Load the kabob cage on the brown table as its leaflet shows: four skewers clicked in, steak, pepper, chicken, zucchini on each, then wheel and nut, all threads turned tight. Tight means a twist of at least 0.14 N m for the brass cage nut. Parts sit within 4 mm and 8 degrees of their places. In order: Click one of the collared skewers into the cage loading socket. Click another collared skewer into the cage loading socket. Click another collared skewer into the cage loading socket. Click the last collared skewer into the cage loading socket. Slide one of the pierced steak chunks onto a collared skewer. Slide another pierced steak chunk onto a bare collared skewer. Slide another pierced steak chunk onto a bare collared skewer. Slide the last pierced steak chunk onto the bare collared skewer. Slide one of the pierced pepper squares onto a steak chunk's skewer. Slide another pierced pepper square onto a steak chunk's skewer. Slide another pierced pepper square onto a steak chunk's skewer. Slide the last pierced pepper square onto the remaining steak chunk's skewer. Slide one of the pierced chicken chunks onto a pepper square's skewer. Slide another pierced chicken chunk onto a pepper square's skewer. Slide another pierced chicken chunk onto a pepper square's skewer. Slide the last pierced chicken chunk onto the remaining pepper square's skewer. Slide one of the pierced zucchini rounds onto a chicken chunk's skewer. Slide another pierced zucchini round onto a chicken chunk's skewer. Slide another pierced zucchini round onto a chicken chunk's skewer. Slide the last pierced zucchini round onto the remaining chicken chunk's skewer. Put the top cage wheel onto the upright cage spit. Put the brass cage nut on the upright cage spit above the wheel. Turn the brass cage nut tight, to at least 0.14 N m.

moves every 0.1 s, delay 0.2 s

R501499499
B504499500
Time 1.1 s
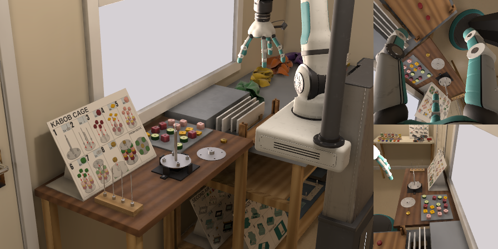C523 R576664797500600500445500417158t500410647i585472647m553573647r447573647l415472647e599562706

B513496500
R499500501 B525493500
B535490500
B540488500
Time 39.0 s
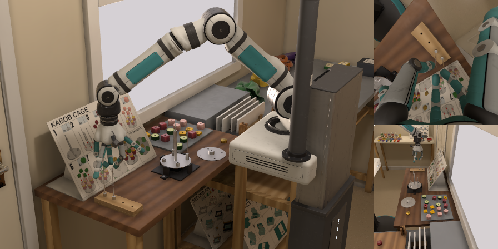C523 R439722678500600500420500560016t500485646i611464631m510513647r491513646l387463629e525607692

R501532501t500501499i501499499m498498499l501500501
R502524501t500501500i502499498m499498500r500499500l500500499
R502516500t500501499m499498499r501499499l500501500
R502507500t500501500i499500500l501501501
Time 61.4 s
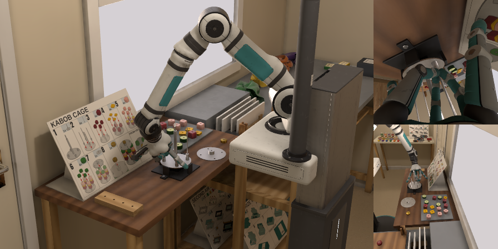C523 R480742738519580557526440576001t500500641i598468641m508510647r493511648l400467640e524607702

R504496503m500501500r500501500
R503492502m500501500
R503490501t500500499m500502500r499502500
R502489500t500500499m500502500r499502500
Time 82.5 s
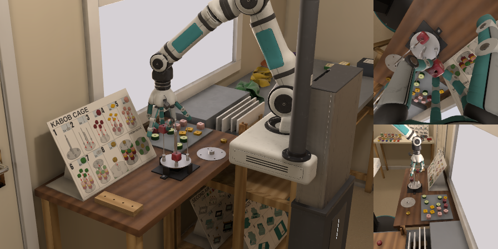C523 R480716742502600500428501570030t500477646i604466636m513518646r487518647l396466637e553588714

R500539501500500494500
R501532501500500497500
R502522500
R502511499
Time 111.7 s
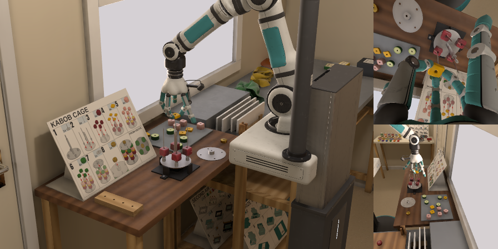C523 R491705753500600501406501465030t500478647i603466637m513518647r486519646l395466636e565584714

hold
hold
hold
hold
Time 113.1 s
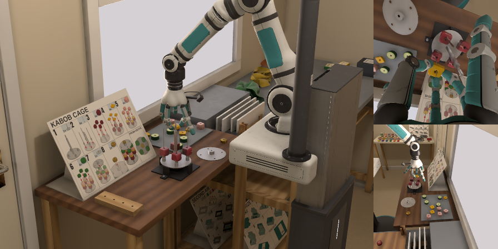C523 R492721753501600500405501468030t500478647i603466637m513518647r486519646l395466636e556588718

R501524500
R502512500m497497498r501498499l501501501
hold
hold
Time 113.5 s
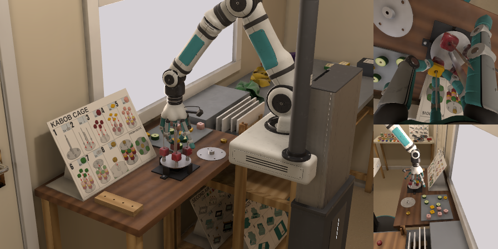C523 R491732753501600500405501468030t500478647i603466637m513518647r486519646l396466636e549592722

hold
R501499500499500501500t500502500i504499497m498498499r501499500
R501499501498500500500t500501500i501500499m499499500
R501499501498500500500t500500499i499500500m501500500r500501500
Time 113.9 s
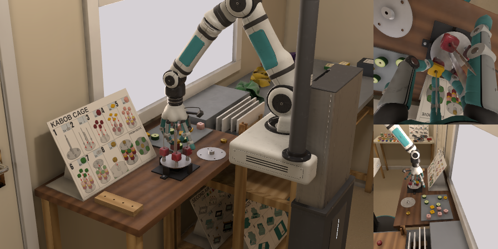C523 R491732753500600499405500468030t500478647i604466637m513518647r485519647l396467637e549592722

Rt500499500i499500501m501501500
Rt500499500r499501500
R502497500t500499500m501501500r499501500
R502485500t500497500i499500501m501502500r498502500
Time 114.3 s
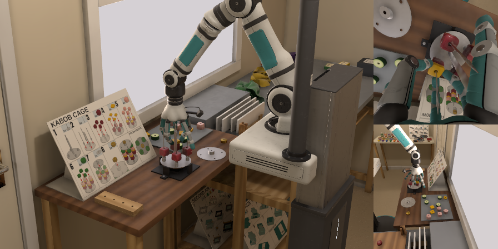C523 R491732753500600498405499468032t500477647i604466637m514519647r485520647l396467637e549592723

R502472500
R501463500i503499498m501502500r500501500l497499498
R501460502i506498495l494498495
R498466509500496500500i505499496l493498494
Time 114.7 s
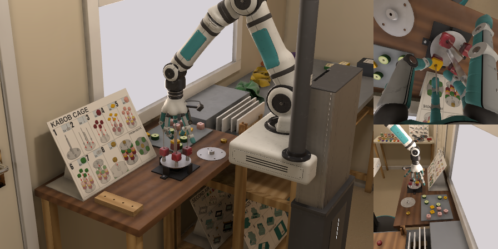C523 R492722753500600498405499468037t500474647i604466637m515521647r484522647l396466636e556588719

R495477517500491500500t500499500i504499496l495498495
R493491526500487500500i504499496l496499497
R492502532500484500500i505499496l498499498
R493507535500482500500
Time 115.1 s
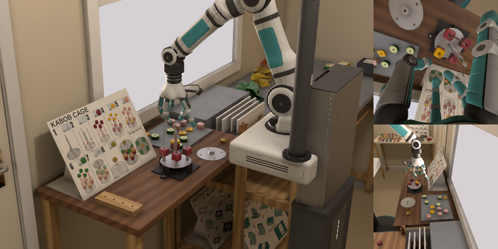C523 R489711760500600498410499456038t500473647i608465633m515522647r484522647l388464630e558587719

R495508535501482500500
R497509534501482501500l496499497
R500509533501482501500l496499496
R502510533501482501500
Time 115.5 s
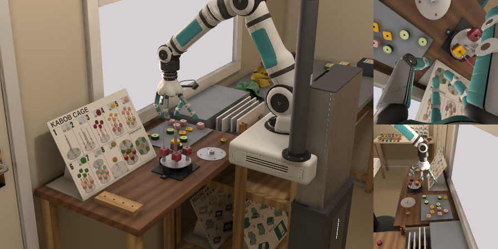C523 R486715775500600498425499434038t500473647i613464629m515522647r484522647l390464632e552592728

R503511533501482501500
R505512533501482500500
R507512533501482500500
R509513533501482501500
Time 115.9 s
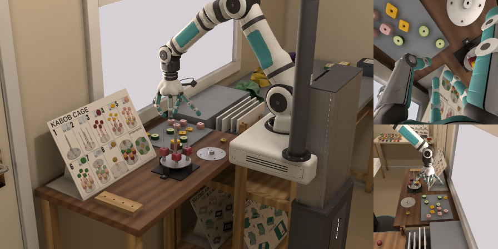C523 R487720790500600499447499415038t500473647i613464629m515522647r484522647l387464629e548598736

R511514532501482501500
R514516532501482500500
R516518531501483500500
R517521530501483500500
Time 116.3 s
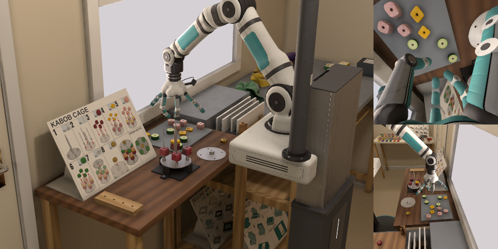C523 R491727805500600499472499404038t500473647i613464629m515522647r484522647l387464629e547603745

R517523528501484500500
R513523520500488500500
R508519511500493500500
R504511504
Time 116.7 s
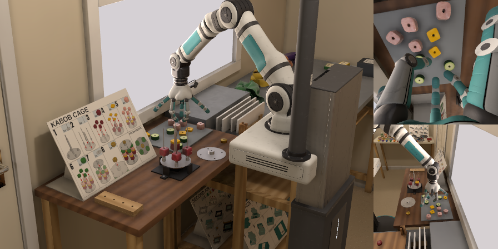C523 R498737817500600499495499400038t500473647i613464629m515522647r484522647l387464629e546611754

hold
hold
hold
hold
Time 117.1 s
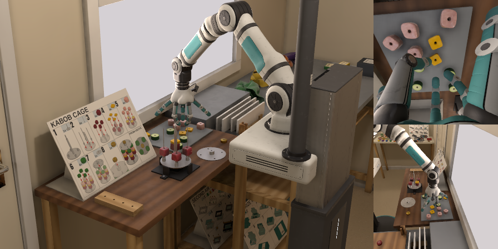C523 R498740818500600500497500400038t500473647i613464629m515522647r484522647l387464629e546612756

hold
hold
R500499499
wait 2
R501499499
hold
R501504500t500497500m502502500r498502500
R501514500
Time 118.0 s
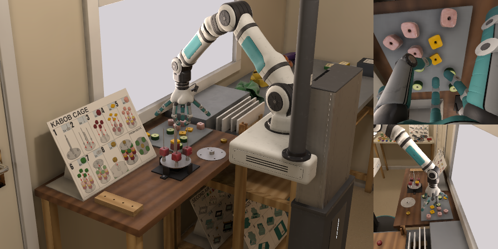C523 R498740817501600500497500400038t500473647i613464629m515522647r484522647l387464629e546612755

R501521500
R501521500
R501519500r500501500
R501516500
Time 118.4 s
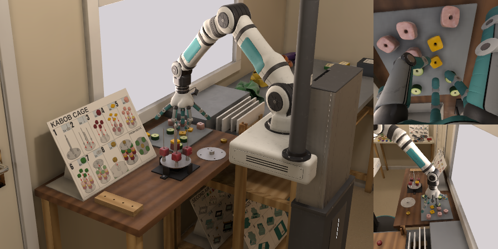C523 R498747818501600499497500400043t500470647i613464629m517523647r482524647l387464629e544617758

R501511499
R501504499
hold
hold
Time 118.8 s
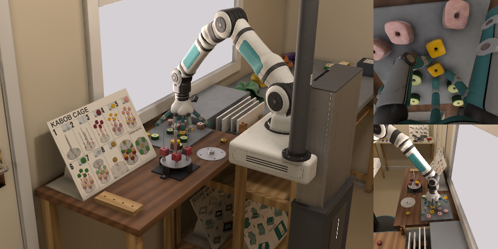C523 R498753818501600500497500400044t500470647i613464629m517524647r483524647l387464629e543620760

Rt500504500m497496500r502497500
Rt500506500m496495500r503496500
Rt500506500r503495500
Rt500506500m496495500r503495500
Rt500506500m496495500r503495500
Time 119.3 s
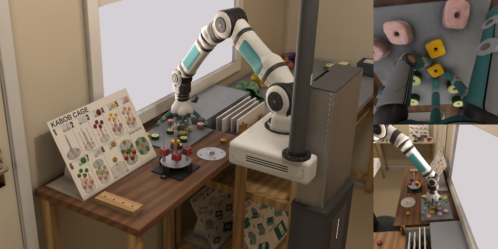C523 R498753818501600500497500400036t500475647i613464629m515520647r484522647l387464629e543620760

Rt500501499m499499499r504495499
Rt500504498m498496498r502498499l501500501
Rt500505497i497500502m497496497r502498498l503501503
R501493500i496501503l504501504
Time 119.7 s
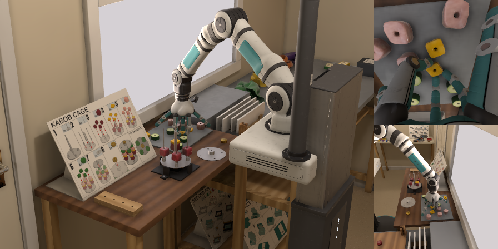C523 R498753818501600500497500400030t500476647i613464629m513519647r487518647l387464629e543620760

R501480500t500505498i495501504l505501504
R500467496i495502504l506502505
R499458490500502501500
R497457481500504500500i497501503m498496499l503501503
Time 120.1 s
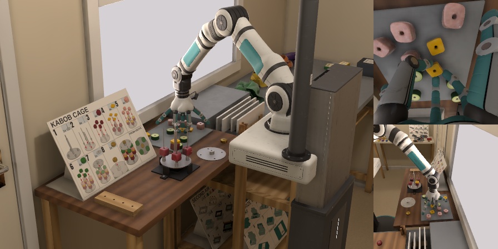C523 R498746817500600500497500400030t500477647i607465634m513519647r487518647l393465634e545615757

R494461471500506500500
R491467462500508500500
R490471458500509500500m498495498r501497499l498499498
R490474456499509500500i501500499
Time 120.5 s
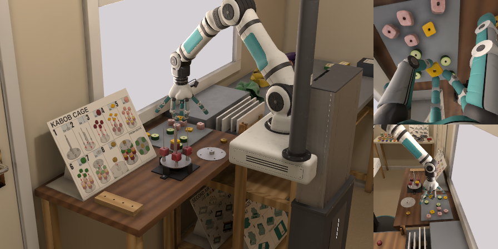C523 R495729805500600500488500401030t500477647i605466636m513519648r487518647l395466636e549602745

R490477455499509500500
R490479454499509500500
R490481454499510500500i499500501
R490482453499510500500
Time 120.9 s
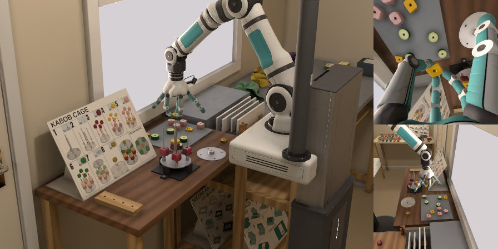C523 R491719786500600500474500403030t500477647i606466635m513518648r487518647l396466637e552594732

R490483453499510500500
R490484453499510500500i502499498
R490485453500510500500
R490486453500509500500
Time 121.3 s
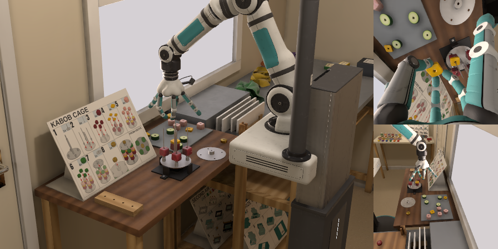C523 R486711765500600500459500409030t500477647i605466636m513518648r487518647l396466637e556589721

R491488454499509500500i499500500
R492490462499508500500
R495493473499506500500i497501502
R498495485499503500500
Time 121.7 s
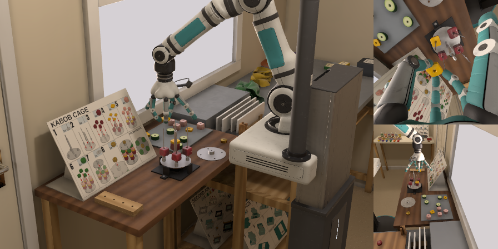C523 R481706745500600501447501415030t500477647i605465635m513518648r487518647l396466637e559586713

R500497495
hold
hold
hold
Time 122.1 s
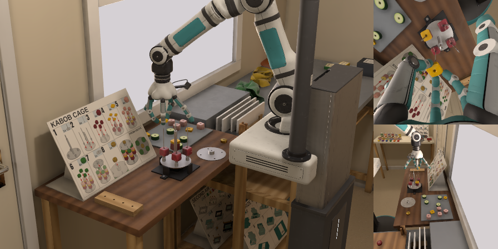C523 R480705741500600500445500417030t500477647i604466636m513518648r487518647l396466637e559585712

hold
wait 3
R503506500500501500500
R504513499500503500500
R504515499
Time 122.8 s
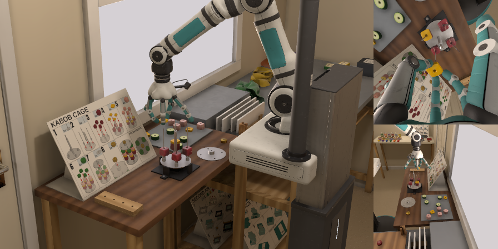C523 R480706741500600500444500417030t500477647i603466637m513518648r487518647l396466637e559586712

R502513500
R502517501
R502524501
R502532500
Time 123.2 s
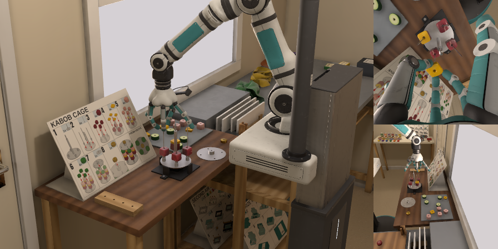C523 R481714741501600500443500418030t500477647i603466637m513518648r487518647l396466637e555587713

R502538500
R502534500
R502524501500500501500
R502512500
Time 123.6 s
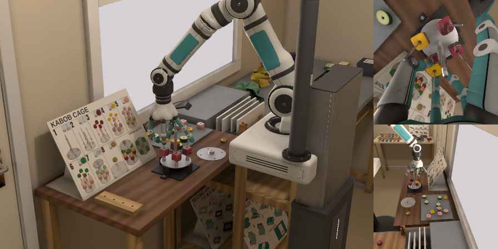C523 R481729741501600500443500418030t500477647i603466637m513518648r487518647l396466637e546592717

R502503500
hold
hold
R501499500500500499500t500503499m498497498r501498499l498499498
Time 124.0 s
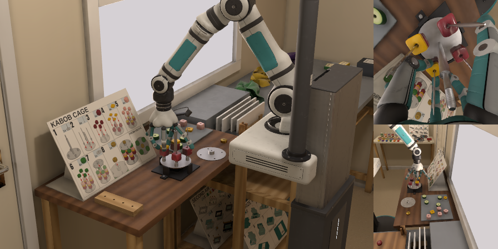C523 R481732741500600500443500418030t500477647i603466637m513518648r487518647l396466637e544593717

R501499500500500498500t500501500m499499500r500499500l499500499
Rt500499500m500501500r500501500l499500500
Rm501501500
Rr499501500
R502497501t500499500m501501500r499501500l499500500
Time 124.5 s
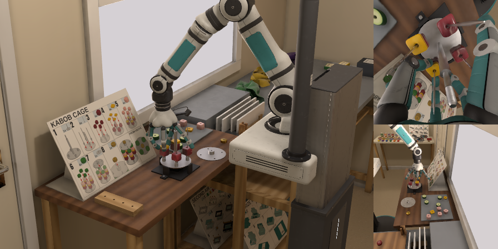C523 R481732741502600500443501418031t500476648i603466637m513519648r486519647l397466638e544594717

R502485501t500497500m502502500r498503500l501500501
R501470500t500495500m502503500r498503500l501500501
R502460500l500499500
R502456501t500496500r499501500l499500499
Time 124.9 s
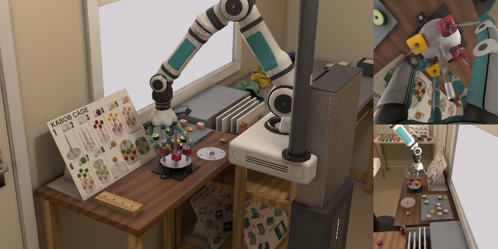C523 R481728741502600500443501418035t500475647i603466637m515521648r485521647l396466637e548591716

R501455501t500499500i503499498m501501500l497499498
R502458503t500502499i506498496m500500499l494499495
R506473519500497500500i507498495m500499499l495499496
R511490537500493500500i505499496l494498494
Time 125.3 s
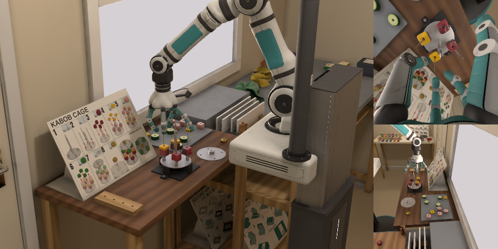C523 R481709741502600500443501418041t500471647i605465635m516523648r484522647l396466637e559586712

R515504548499491500500i503499497r500499500l495498496
R516510551500491500500
R516512552500491500500
R516513551500491500500i503499497l499500499
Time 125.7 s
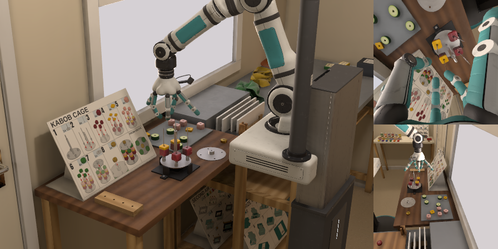C523 R486706758502600499452500412039t500473646i611464631m516522647r484522647l389464631e559587718

R516515551501491501500
R517516550501491501500
R516516550501491500500
R515517550501491500500
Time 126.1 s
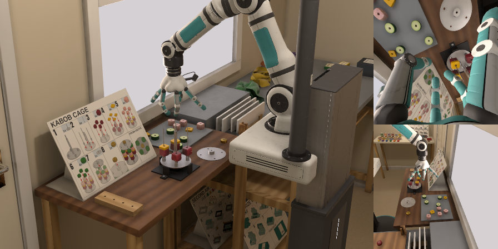C523 R492712780501600499464500407039t500473646i611464631m516522647r484521647l388464629e555591729

R515518549501491501500
R516520548501491501500
R515522548501491500500
R514524546501492500500
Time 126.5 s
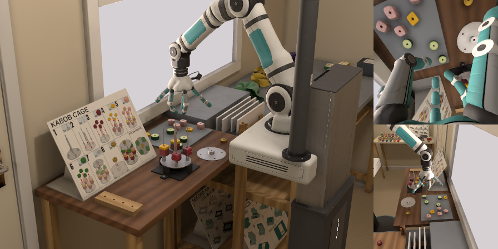C523 R498721802501600499478499402039t500473646i611463630m516522647r484521647l388464629e552599743

R514527543501492501500
R513529538501493501500
R508527525501496500500
R504522512501498500500
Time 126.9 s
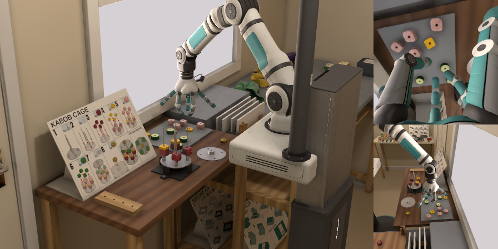C523 R504732822500600499491499400039t500473646i611463630m516522647r484521647l388464629e551610756

R502512504
hold
hold
hold
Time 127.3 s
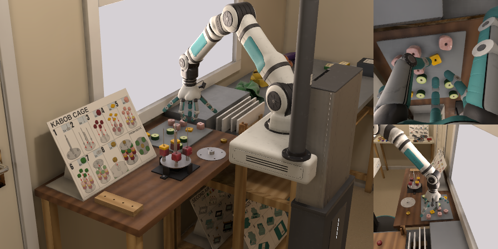C523 R506740828500600500494500400039t500473646i611463630m516522647r484521647l388464629e550615760

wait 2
R500499499
hold
R500499499
hold
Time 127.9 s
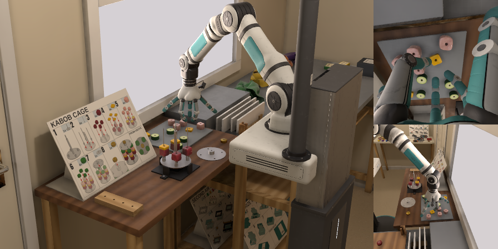C523 R506740827500600500493500400039t500473646i611463630m516522647r484521647l388464629e549614760

hold
R501509499t500499500m501501500r499502500
R501519499t500497500m501502500r499503500
R501522499
R501520500
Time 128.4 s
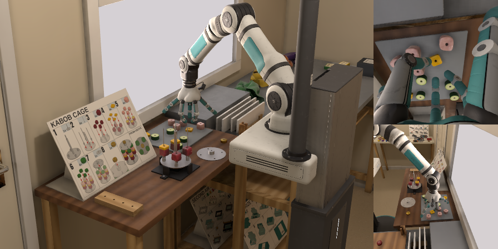C523 R506745827500600500493500400041t500472646i611463630m517523647r483523647l388464629e548617761

R501518500
R501514499
R501507499
hold
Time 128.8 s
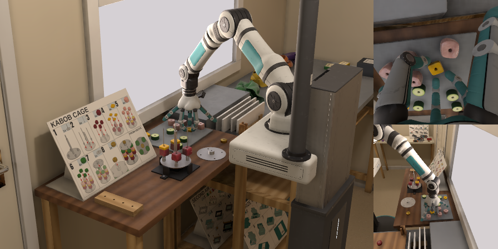C523 R506753827500600500493500400044t500470646i611463630m517524647r483524647l388464629e547621764

hold
Rt500502500i501500499m499498500r501498500
R500500499t500505500m497495500r503495500
hold
Rt500505500m496496500r503495500
